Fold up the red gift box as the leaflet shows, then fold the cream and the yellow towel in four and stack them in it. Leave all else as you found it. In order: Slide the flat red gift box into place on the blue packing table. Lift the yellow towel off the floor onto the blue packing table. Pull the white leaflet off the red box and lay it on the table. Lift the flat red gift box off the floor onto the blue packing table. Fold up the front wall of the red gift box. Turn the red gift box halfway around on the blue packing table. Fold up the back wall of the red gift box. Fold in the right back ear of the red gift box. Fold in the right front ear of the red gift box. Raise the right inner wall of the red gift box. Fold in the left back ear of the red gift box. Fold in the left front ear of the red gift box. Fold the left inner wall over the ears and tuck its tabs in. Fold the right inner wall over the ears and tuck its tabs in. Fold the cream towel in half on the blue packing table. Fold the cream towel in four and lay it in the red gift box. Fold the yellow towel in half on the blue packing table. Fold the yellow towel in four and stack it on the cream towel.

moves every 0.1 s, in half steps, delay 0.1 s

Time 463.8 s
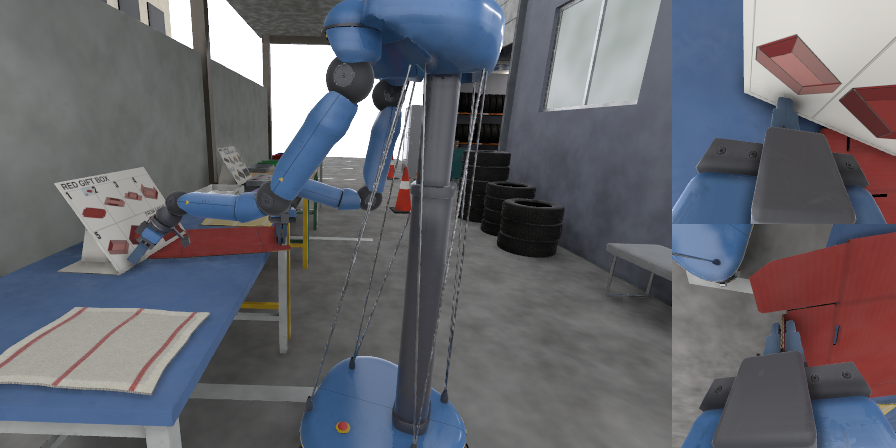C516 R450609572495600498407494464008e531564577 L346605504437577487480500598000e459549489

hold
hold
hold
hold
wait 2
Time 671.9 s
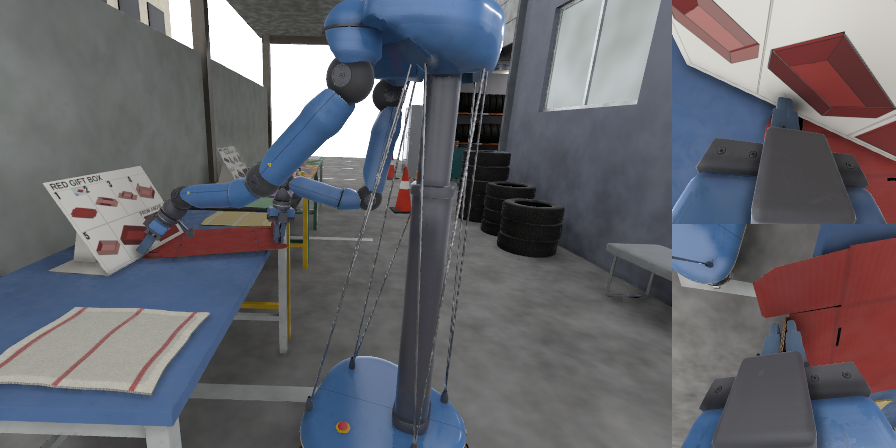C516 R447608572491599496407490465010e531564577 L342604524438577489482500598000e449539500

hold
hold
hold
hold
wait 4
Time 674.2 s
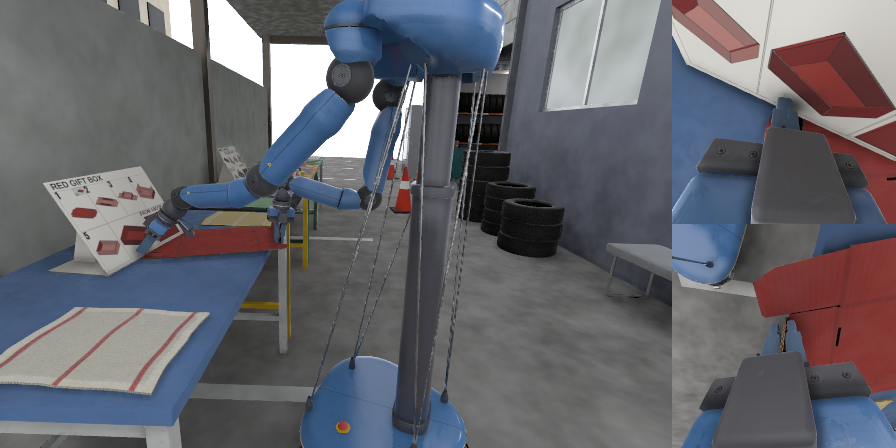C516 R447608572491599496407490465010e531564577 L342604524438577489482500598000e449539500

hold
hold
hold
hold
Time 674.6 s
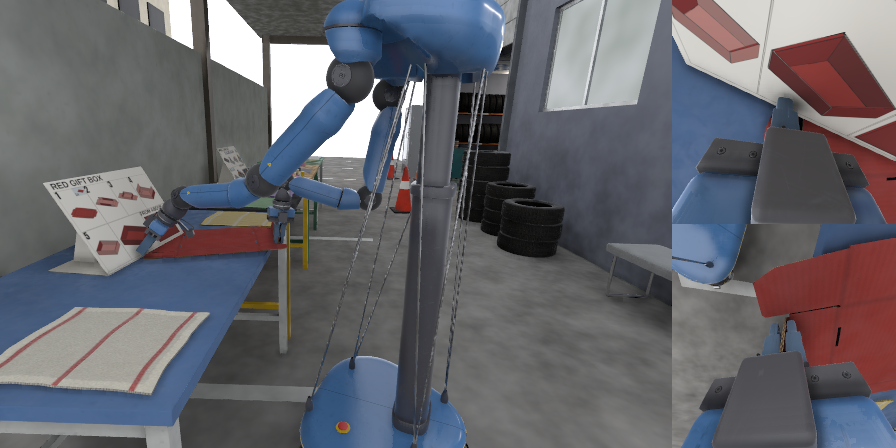C516 R447608572491599496407490465010e531564577 L342604524438577489482500598000e449539500

hold
hold
hold
hold
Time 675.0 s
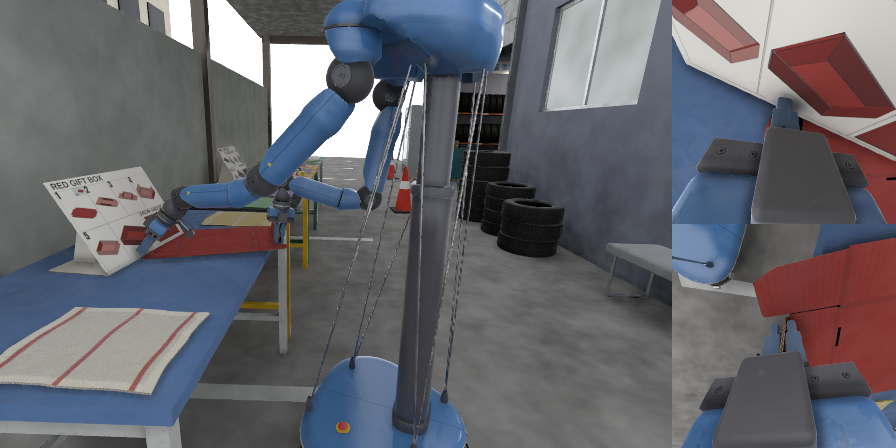C516 R447608572491599496407490465010e531564577 L342604524438577489482500598000e449539500

hold
hold
hold
hold
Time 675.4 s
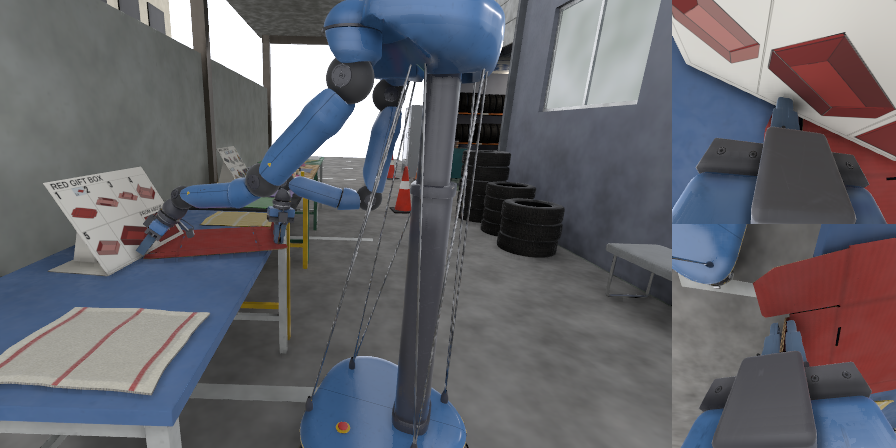C516 R447609572491599496407490465010e531564577 L342604524438577489482500598000e449539500

hold
hold
hold
hold
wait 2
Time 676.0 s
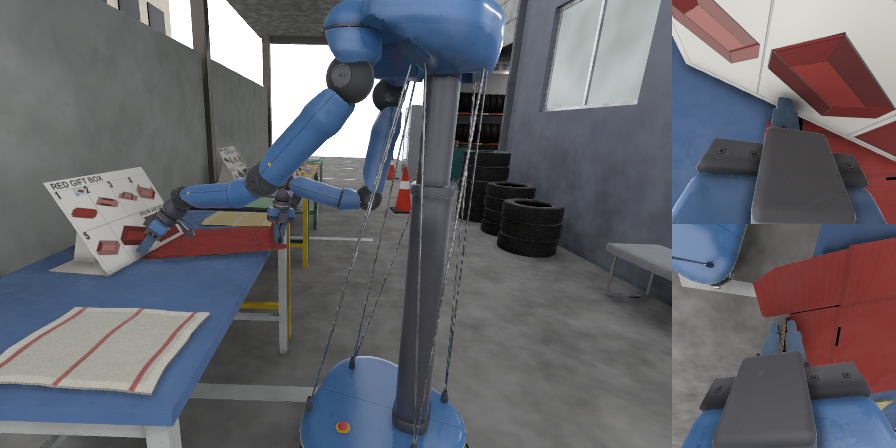C516 R447609572491599496407490465010e531564577 L342605524438577489482500598000e449539500

hold
hold
hold
hold
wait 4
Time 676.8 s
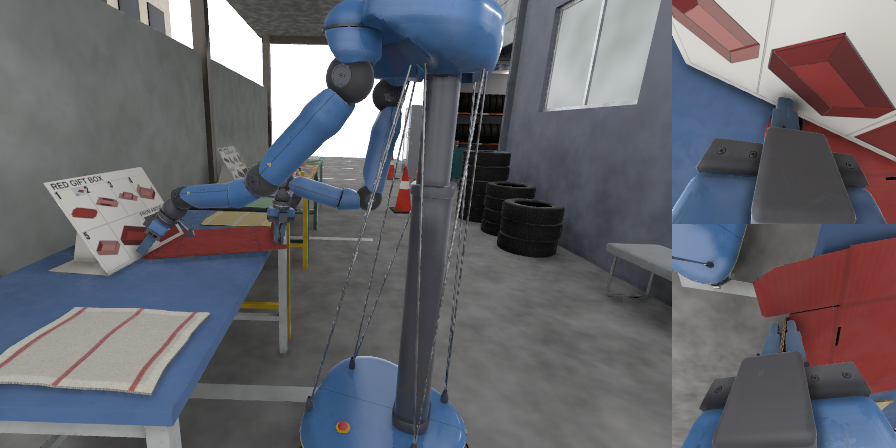C516 R447609572491599495407490465010e531564577 L342605524438577489482500598000e449539500

hold
hold
hold
hold
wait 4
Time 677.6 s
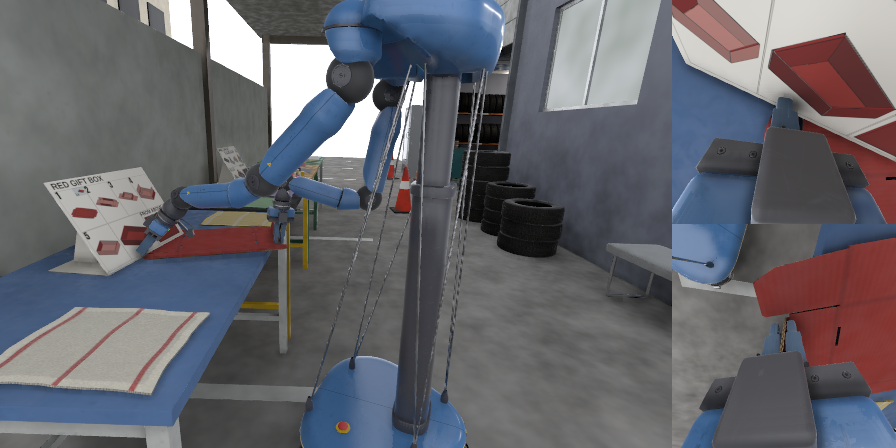C516 R447609572491599496407490465010e531564577 L342605524438578489482500598000e449539500

hold
hold
hold
hold
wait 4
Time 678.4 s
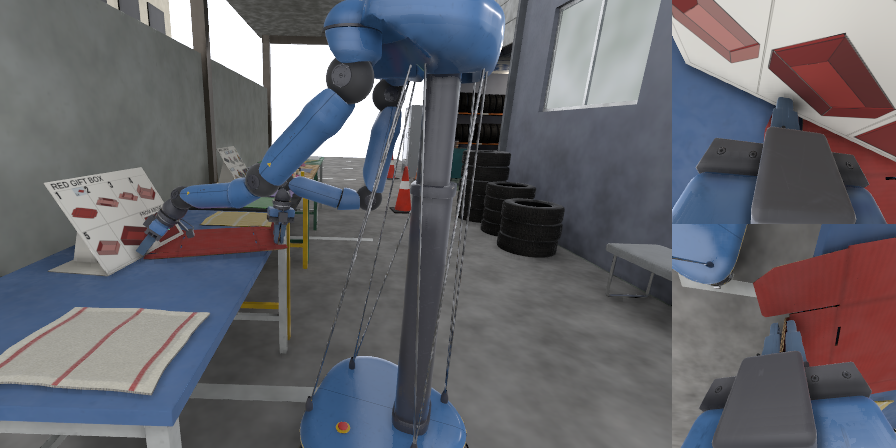C516 R447609572491599496407490465010e531564577 L342605524438578489482500598000e449539500

hold
hold
hold
hold
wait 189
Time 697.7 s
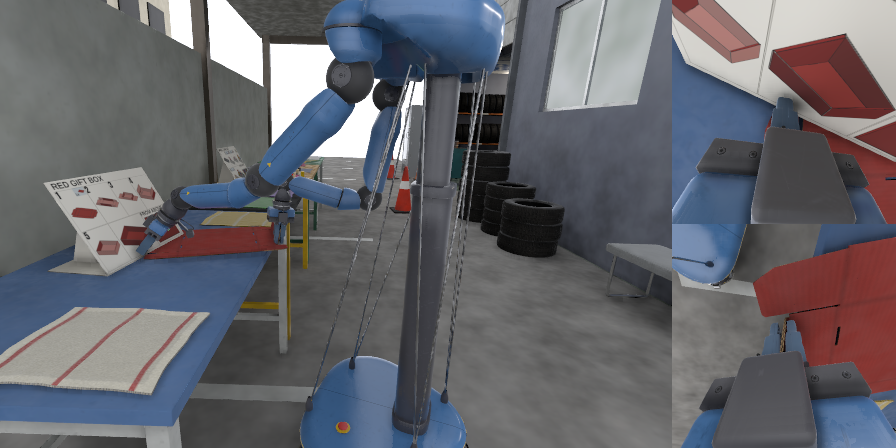C516 R447609572491600496407490465010e531564577 L342605524438577489482500598000e449539500

hold
hold
hold
hold
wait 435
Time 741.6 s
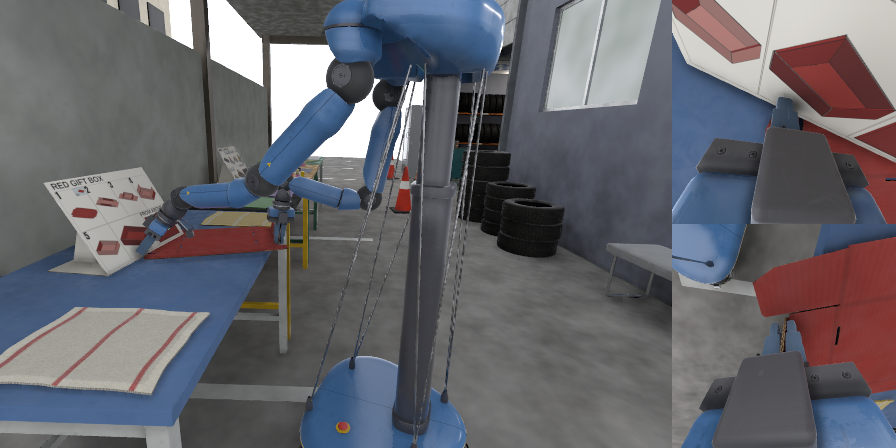C516 R447609572491600496407490465010e531564577 L342605524438577489482500598000e449539500

hold
hold
hold
hold
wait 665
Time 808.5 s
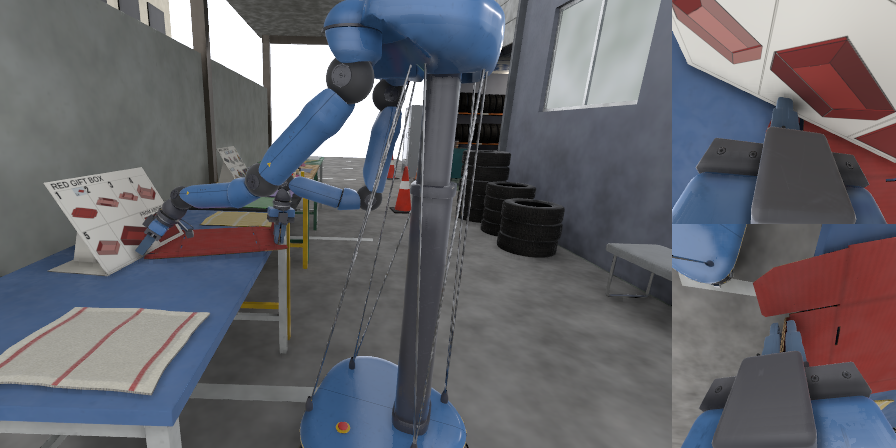C516 R447609572491600496407490465010e531564577 L341604524438577488481500598000e449539500

hold
hold
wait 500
L491504489
L497504492
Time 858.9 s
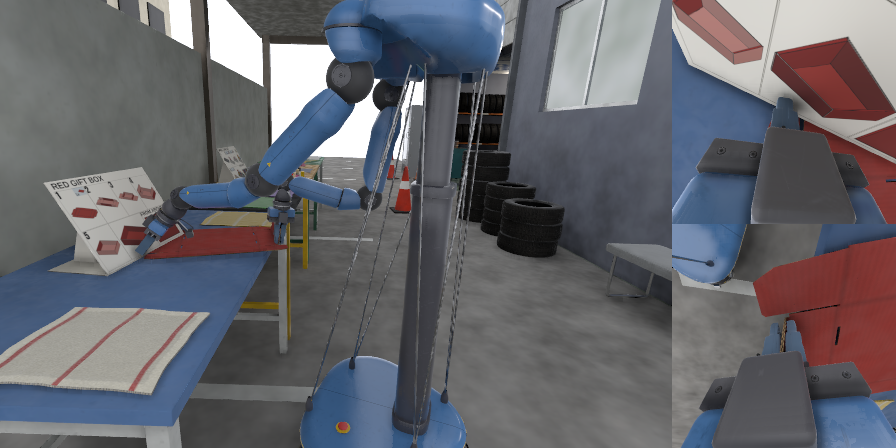C516 R448609572491600496407491465010e531564577 L342604524438577488481500598000e449539500

L504504495
L511504498
L513504501
L514506503
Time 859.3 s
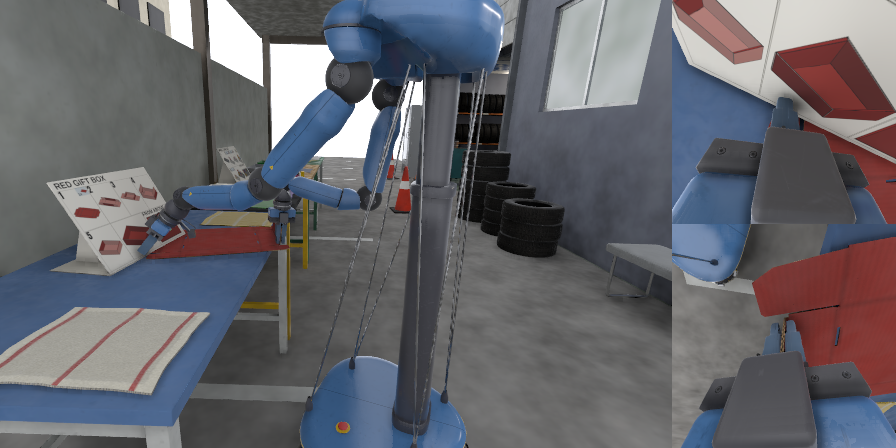C516 R449609573494600498407494465008e531564577 L344604524437577488481500598000e453542500

L518506505
L520506506
L519500507
L517498508
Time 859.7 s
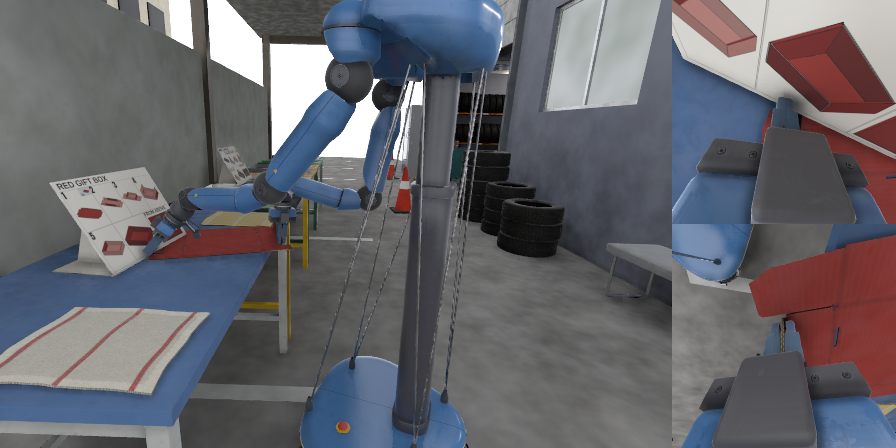C516 R450609573495600498407495464007e531564577 L348605525437577487480500598000e456545499

L512500504
hold
hold
hold
hold
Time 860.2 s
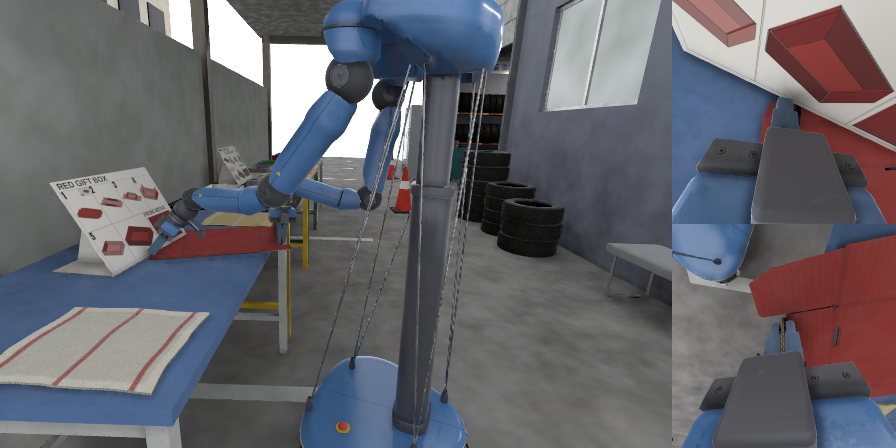C516 R450609573495600498407495464007e531564577 L350605526437577487480500598000e458546499

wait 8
R504502500501498497540
R506498501502498496540
R506494501503500493540
R501490502504506491540
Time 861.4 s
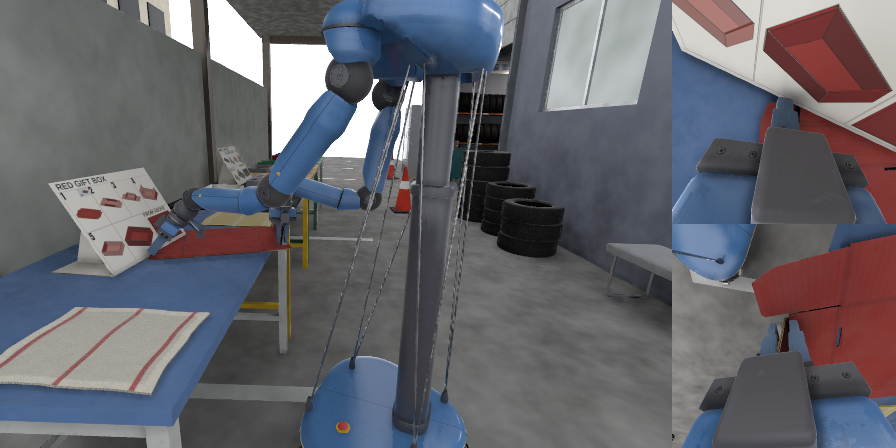C516 R451608573498600499407498465031e531564576 L350605526437577487480500598000e458546499

R498492504505510492540
R494496506502512496540
R495500508500516500540
R496500512500520500540
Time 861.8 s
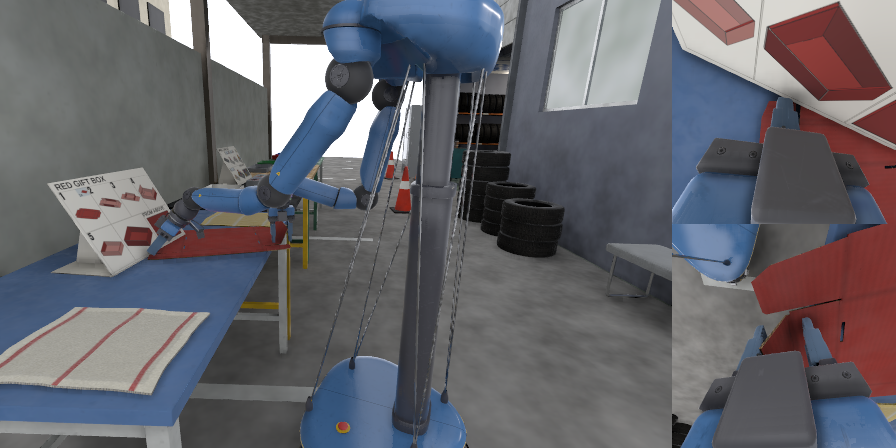C516 R450608574501600501403501474065e528563576 L350605526437577487480500598000e458546499

R495500515500522500529
R494500516500522500500
R494500516500524500500
R495500518500528500500
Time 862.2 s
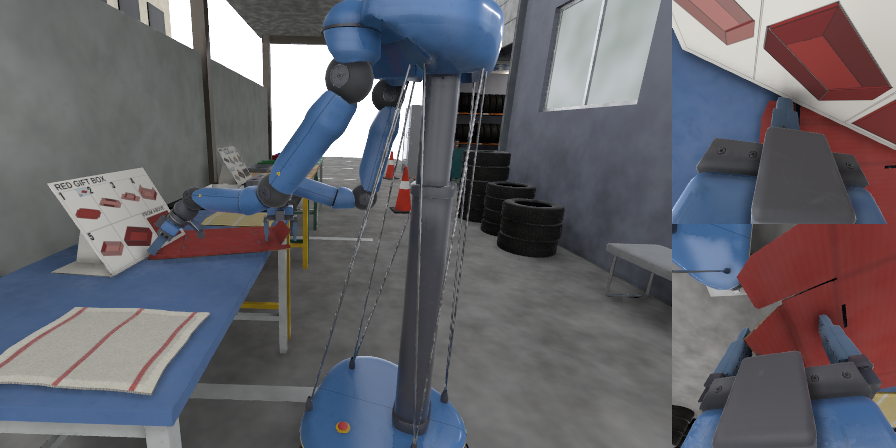C516 R449608578501600500400501491094e526563577 L350605526437577487480500598000e458546499

R495500518501530502500
R493500519501530502500
R494498520500530500500
R494498520500530500500
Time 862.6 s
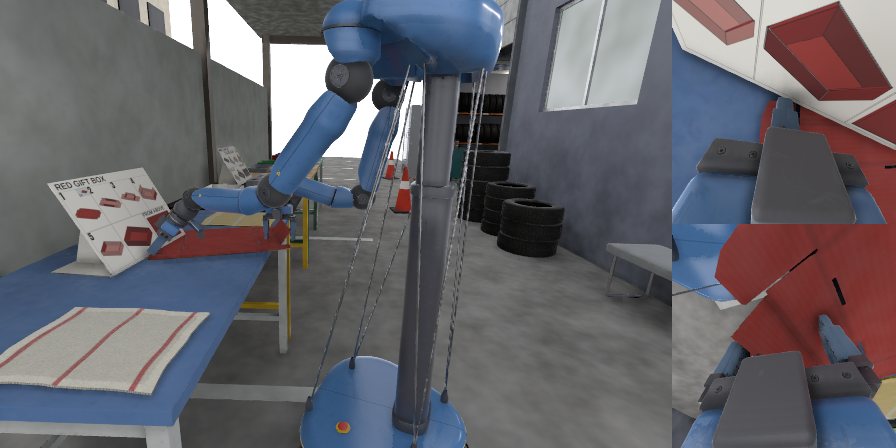C516 R447608582501600500401501514094e525563578 L350605526437577487480500598000e458546499

R493500519500530500500
R491500520500530500500
R491500520502530499500
R493500519502530499500
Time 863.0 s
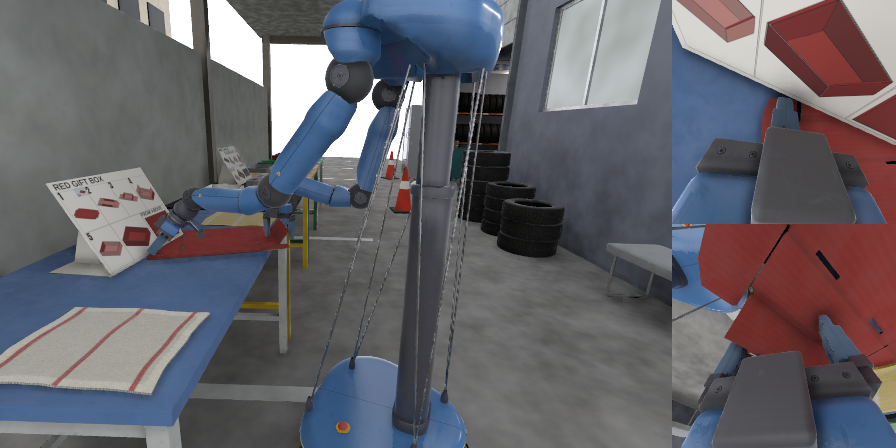C516 R445608586501600500407501537094e523562579 L350605526437577487480500598000e458546499

R495500518501530502500
R495500518501528502500
R495500518500526500500
R494500516500524500500
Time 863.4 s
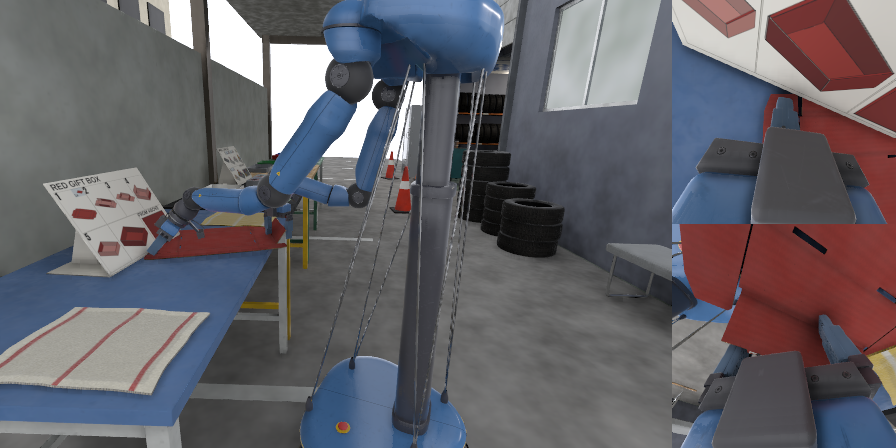C516 R444607590501600500417500556094e522562580 L350605526437577487480500598000e458546499

R495502515502522499500
R495502515502520499500
R497504514500520500500
R499504510500516500500
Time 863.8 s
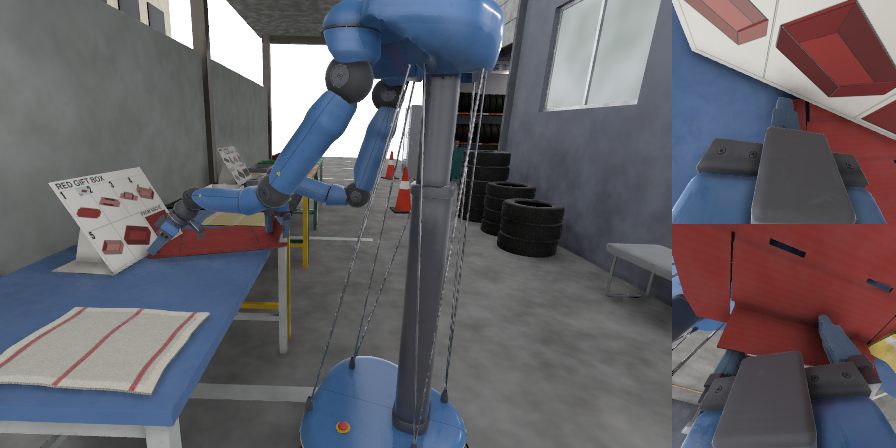C516 R443607593500600500426500568094e520561581 L350605526437577487480500598000e458546499

R502502506502510499500
hold
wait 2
L501500502
R504502500499502498500 B501499501
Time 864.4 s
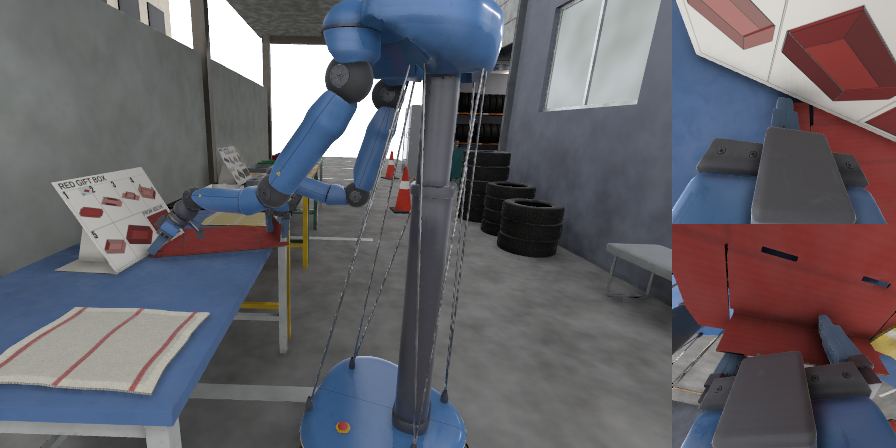C516 R443607594501600501429500570094e520561581 L350605526437577487480500598000e458546499

R506502498 L503500501 B502498502
R508502497 L503498501500502500500 B502497502
R508502497 L504500502 B503497503
R510502496500504500500 L506500501 B504496504
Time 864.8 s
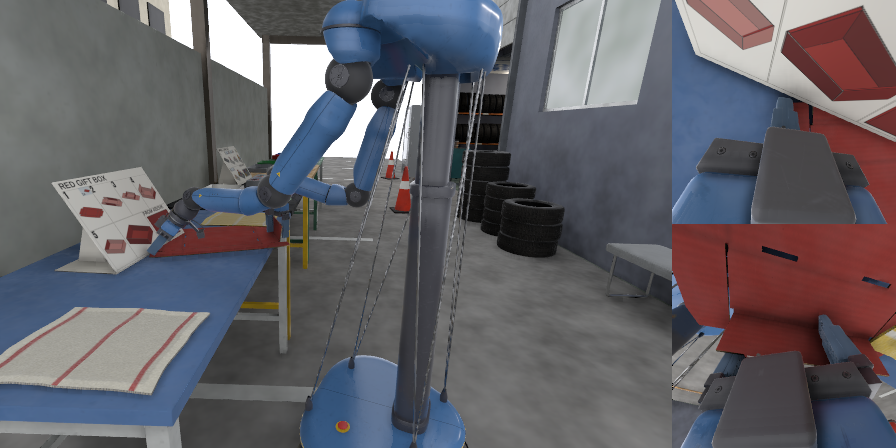C516 R443607594501600501429500570094e520562582 L350605526437577487480500598000e458546500

R510502494 L507500500500502500500 B504496504
R510502494501504497500 L506500501 B504495505
R513502494 L507500500500502500500 B505494506
R515502493499504498500 L507500500500502500500 B506494506
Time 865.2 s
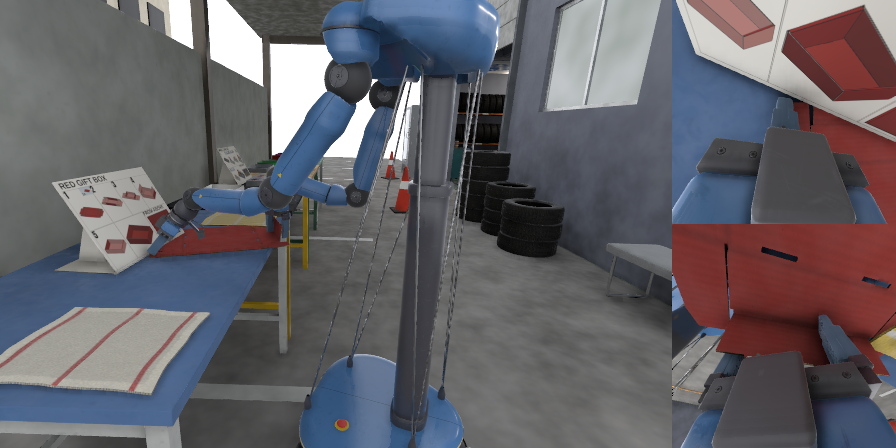C516 R443607594501600501429500570094e520562584 L350605526437577487480500598000e459548501

R516502492 L508500502500502500500 B507493506
R518502491500504500500 L508500502500504500500 B507493507
R518502491500504500500 L510500501 B507492508
R520500490499506498500 L510498501500502500500 B508492508
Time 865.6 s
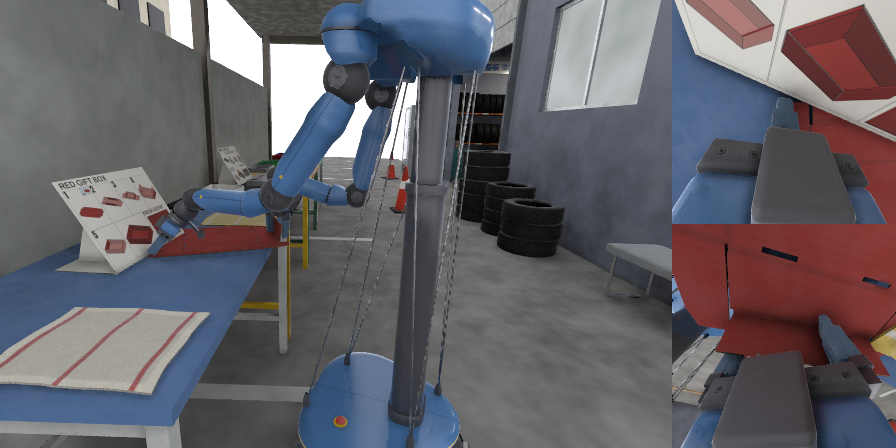C516 R443608594500600501429500570094e521563586 L350605526437577487480500598000e460549502

R521500489 L512500500500504500500 B509491509
R520500490499504498500 L510500501500504500500 B509490509
R520502487500506500500 L510500501500504500500 B509490510
R521500489500506500500 L511498502500504500500 B510490510
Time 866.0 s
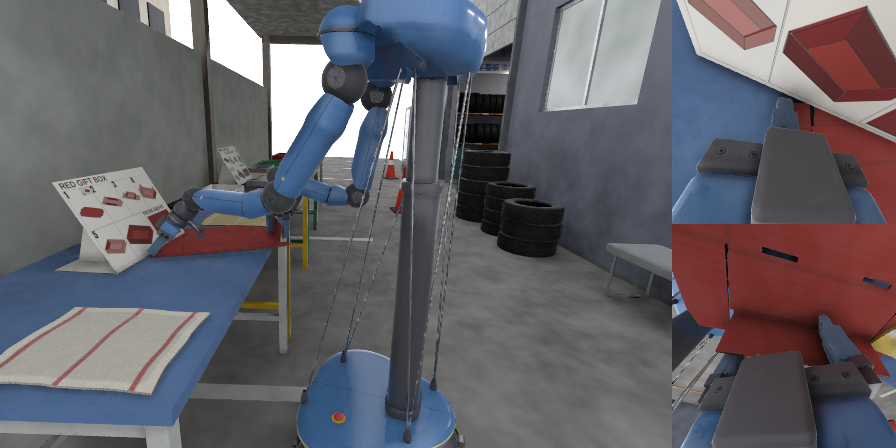C516 R443608594501600501429500571094e521564590 L350605526437577487480500598000e460551504

R523500488 L514500500500504500500 B510490510
R522500486499504498500 L514500500500504500500 B510489511
R524500485499506498500 L513500501500504500500 B511489511
R525500487500506500500 L513500501500504500500 B511488511
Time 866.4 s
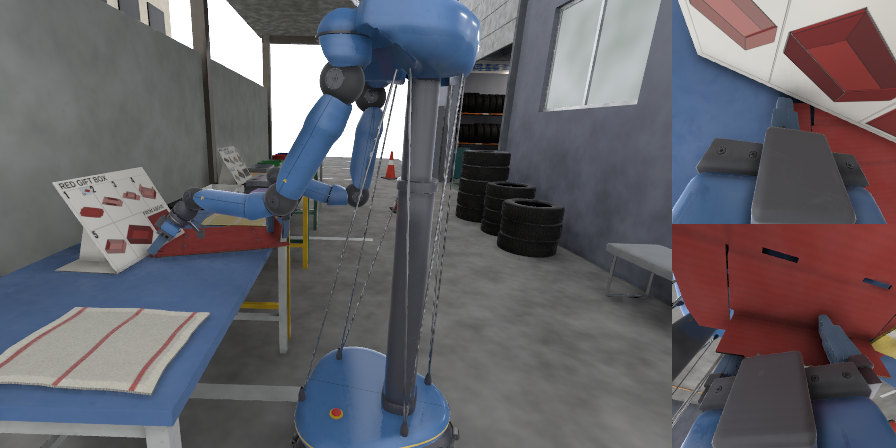C516 R443607593501600500429501571094e521564595 L350605525437577487480500598000e462553506

R525500487500506500500 L514500500500506500500 B511488512
R525500487500506500500 L515500502 B511488512
R525500487 L515500502500504500500 B512488512
R526500486500504500500 L514500500500506500500 B512488512
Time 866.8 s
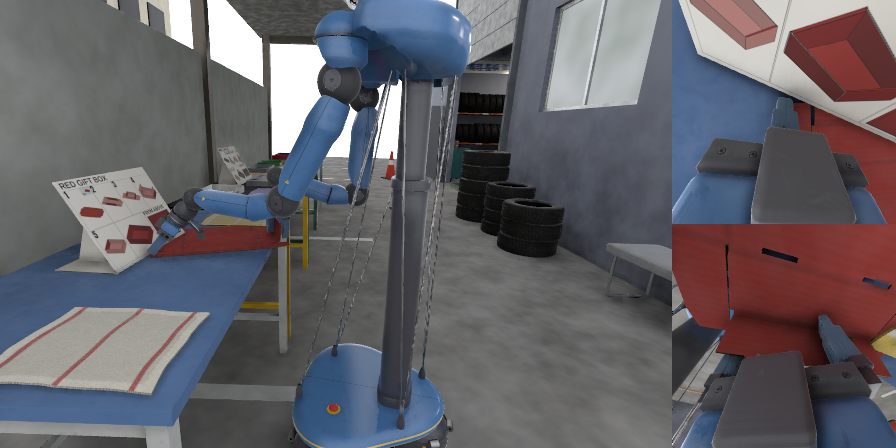C516 R443607594501600500429500571094e521564600 L350605526437577487480500598000e463555508

R524500485500506500500 L514500500 B512488512
R524500485499506498500 L514500500500504500500 B512488512
R526500486499506498500 L513498501500506500500 B512488512
R526500486500506500500 L514500500 B511488512
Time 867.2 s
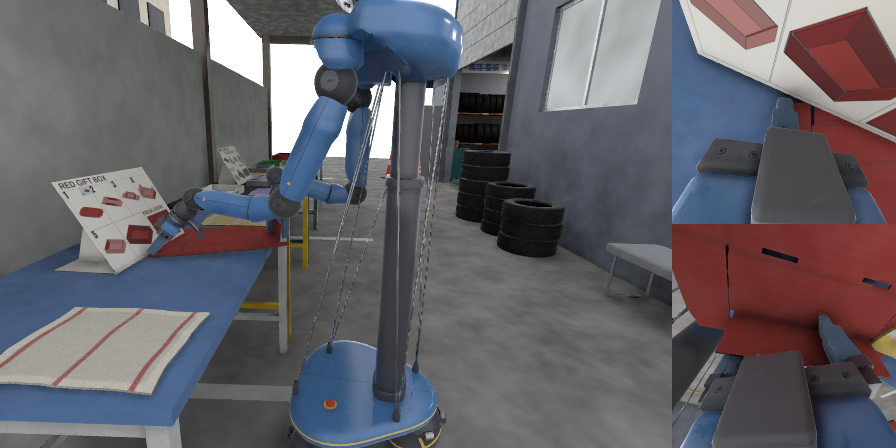C516 R443607593501600500429501571094e519564606 L350605525437577487480500598000e463557510

R526502486 L514500500500504500500 B511488512
R526500486500504500500 L514500500500506500500 B511487512
R525500484502506499500 L514500500500506500500 B512488511
R525500487501506497500 L513500501500504500500 B511488511
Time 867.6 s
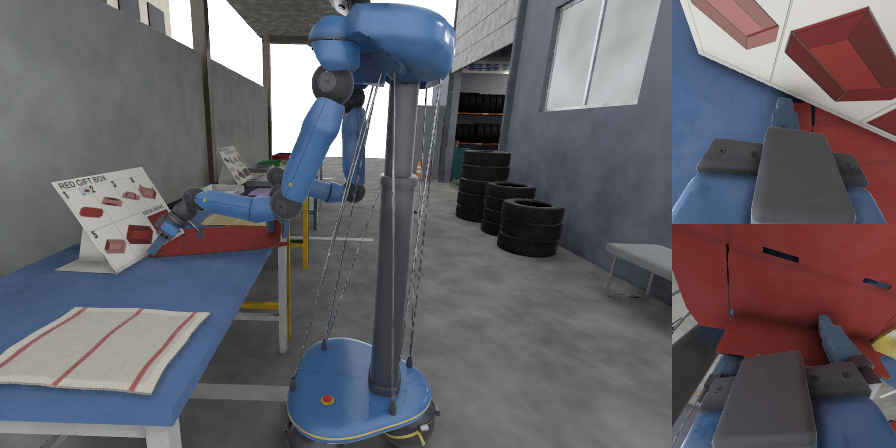C516 R443607593501600501429500571094e517564616 L350605525437577488480500598000e465558514

R523500488499506498500 L513500501500504500500 B511489511
R523500488 L514500500500504500500 B511489511
R523500488500504500500 L514498500500504500500 B511489511
R522500486500506500500 L512500500500504500500 B510489511
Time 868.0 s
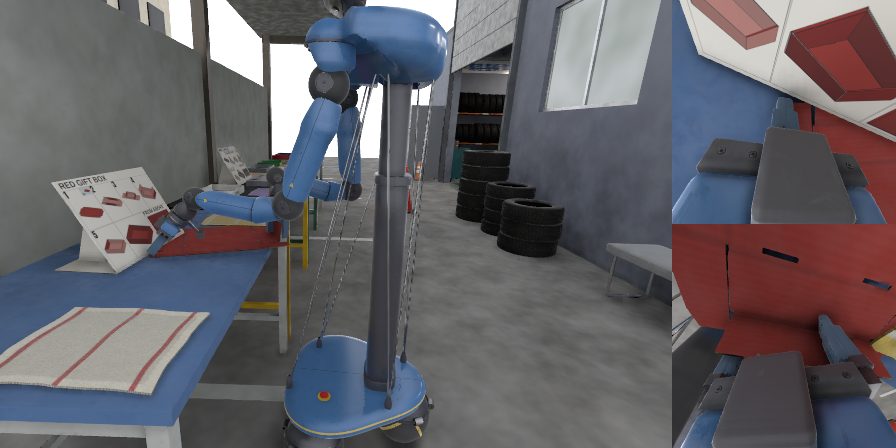C516 R443607593501600501429500570094e515564623 L350605525437577487480500598000e465560517

R520500487 L512500500500504500500 B509490510
R520500487500504500500 L513500501500504500500 B509490509
R520500490500504500500 L510500501 B509491509
R520500490500504500500 L510500501500504500500 B509491509
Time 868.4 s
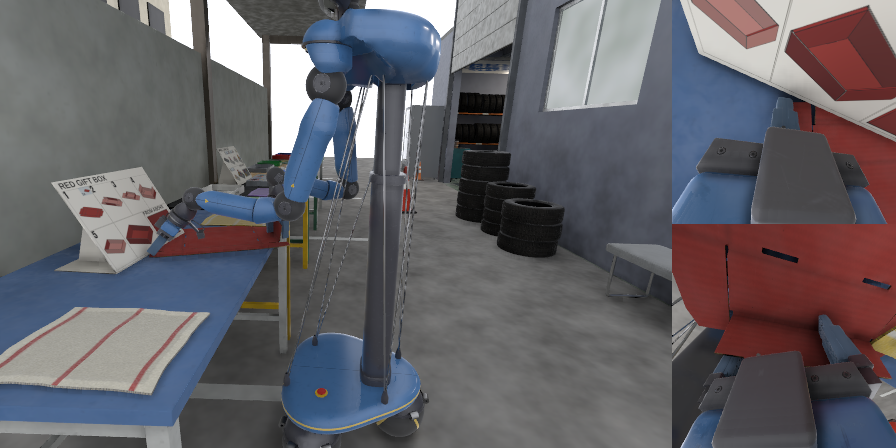C516 R443608593501600501429500571094e512563630 L350605525437577487480500598000e465561519

R517500489 L510500501 B508492508
R515500490499504498500 L509500499500502500500 B507492508
R516500492 L507498500500502500500 B507492507
R516500492500502500500 L509500499500504500500 B507493507
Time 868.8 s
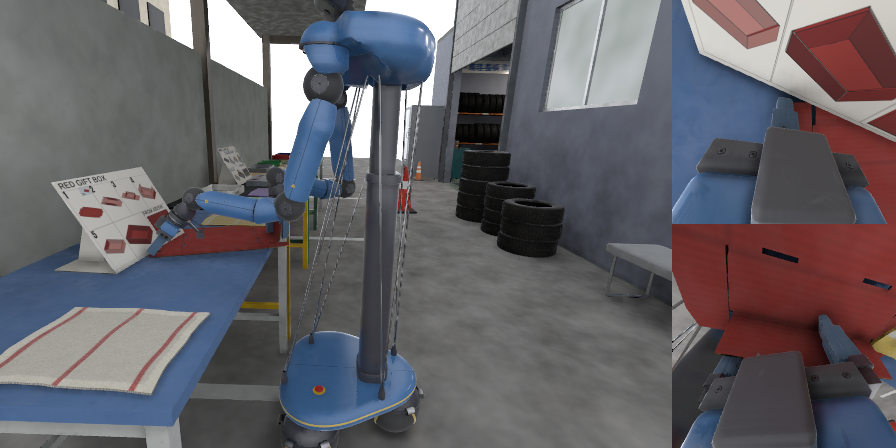C516 R443608593501600500429501570094e508563635 L350605525437577487480500598000e466561522

R513500494500504500500 L508500502 B506494506
R510500494 L507500500500502500500 B505495506
R510500494 L507500500 B504495505
R510500494500502500500 L504500500500502500500 B504495504
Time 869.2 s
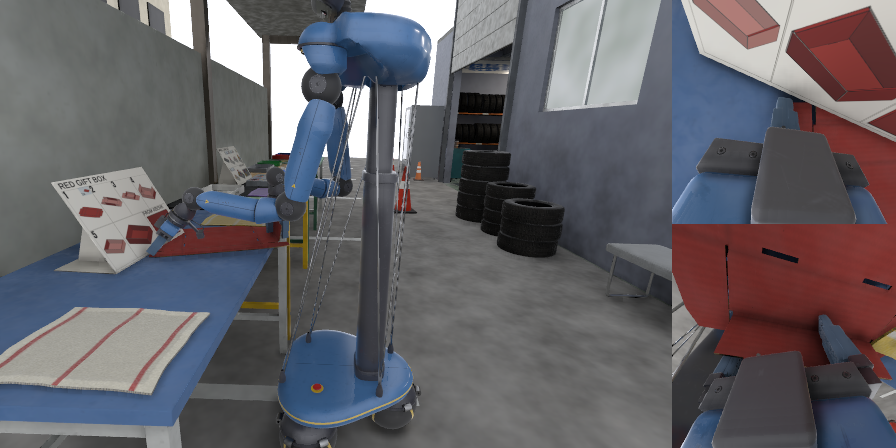C516 R443608593501600500429500570094e506562639 L350605525437577487480500598000e466562523

R508500495 L503498501 B504496503
R506500498 L503498501 B503497503
R504500500 L503500501 B502498502
R503500498500502500500 B501498502
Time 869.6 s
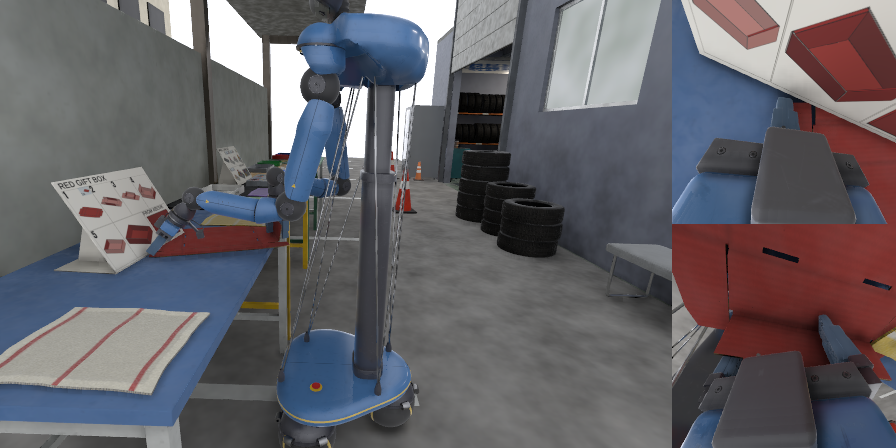C516 R442608593501600500429500570094e504562642 L349605525437577487480500598000e466562524

R503498498
hold
L502500499
L502500499
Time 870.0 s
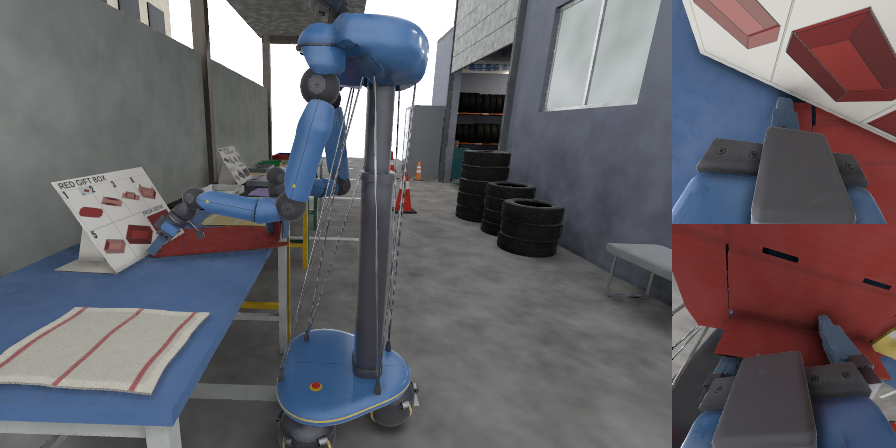C516 R443607593501600500429500570094e504562642 L350605525437577487479500598000e466562524

hold
hold
R500500500500500500500 L501500509
L500498519
R500502500 L498498527500502500500
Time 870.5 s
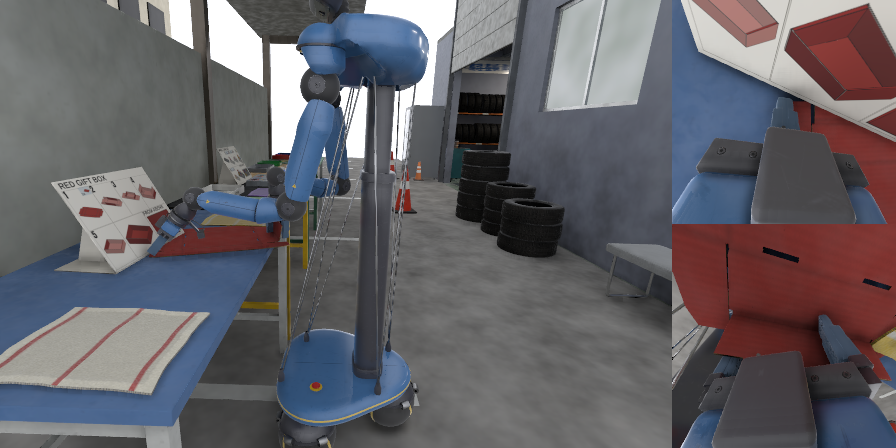C516 R443607593500600500429500570094e504562642 L350605527437577487479500598000e466562525

R500504500 L499500536
R500504500 L499500548500504500500
R500504500 L499498555
R500504500 L500498557500504500500
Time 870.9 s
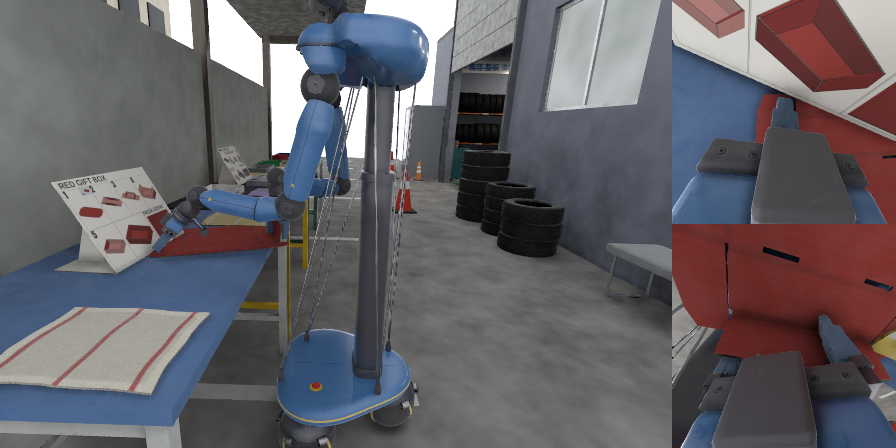C516 R443608593500600500429500570094e504562642 L350605537437577488482500598000e465561527

R501504497500502500500 L500498557500504500500
L499498558500504500500
R502502496500504500500 L500500559
R501502494 L499500558500504500500
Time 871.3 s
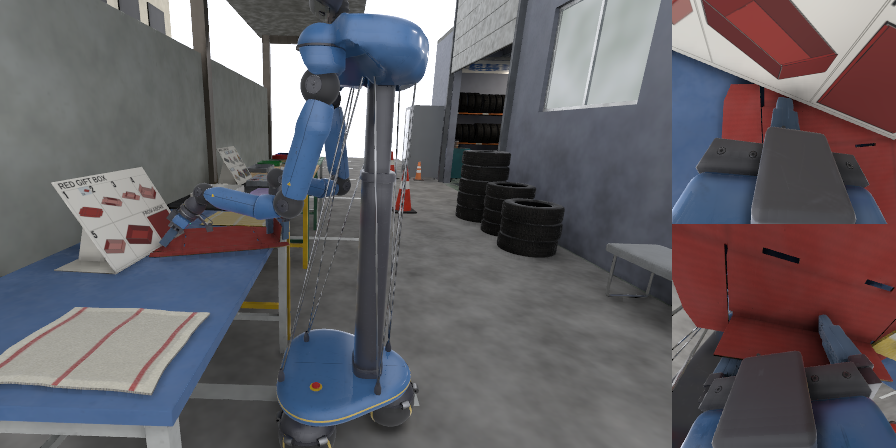C516 R443609593500600500429500571094e504562643 L350605550437577489484501599000e463561530

R501502494 L499498558
R500502496499504498500 L500498557500504500500
R500502496 L501498558
R501502494500504500500 L500500557502504499500
